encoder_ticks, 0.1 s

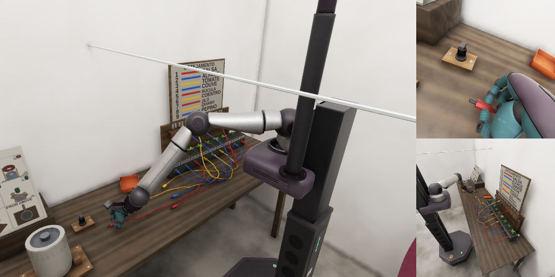R joints -48 91 27 50 80 -42 -44, 467 571 36, 3 30 -95, 99 -12 -1, 1, tips 18 35 105, 19 58 107, 7 45 63, -10 42 56, -22 42 51. Torso joints 830. Base. Camera -361 864 834, 64 -64 -43, -70 -72 3
1499,3088,2359,2622,2963,1574,1547,1,18,35,105,19,58,107,7,45,63,-10,42,56,-22,42,51,830,0,0,2048

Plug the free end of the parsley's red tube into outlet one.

1520,2988,2325,2817,2937,1521,1740,0,21,55,92,23,39,95,7,45,63,-11,42,57,-21,41,51,830,0,0,2048
